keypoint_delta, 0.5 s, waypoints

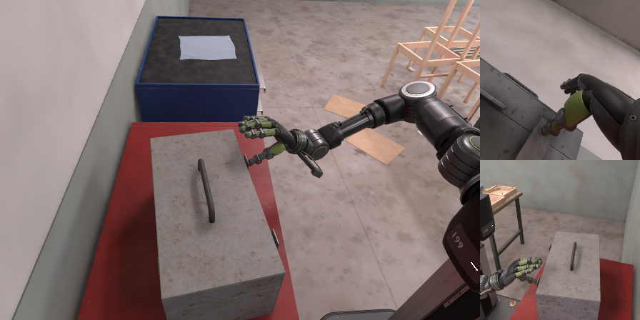R 51 494 564, -90 23 -38, -22 -97 -8, 83, tips 16 -2 113, 25 99 110, 7 102 115, -11 102 110, -29 97 91. Camera 1585, 4 69 72, 100 -5 0

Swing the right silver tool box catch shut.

R500498501500500500500500500t499500501i500501500m500500500r500500500l500500500
